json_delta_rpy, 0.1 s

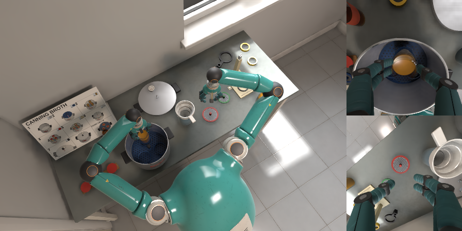R 383 -324 214, 0 0 -100, 62 78 0, 39, tips 0 -29 146, 12 28 146, -12 28 147. L 471 72 145, 0 -1 -100, -10 -99 1, 49, tips 0 34 145, 12 -31 146, -12 -33 147. Base. Camera -39 151 1424, 35 -20 -92, -59 -81 -5

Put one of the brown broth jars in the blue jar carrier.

{"right": {"grip": 0.32}, "left": {"position": {"x": 1.4, "y": 0.5, "z": -7.9}, "grip": 0.27}}
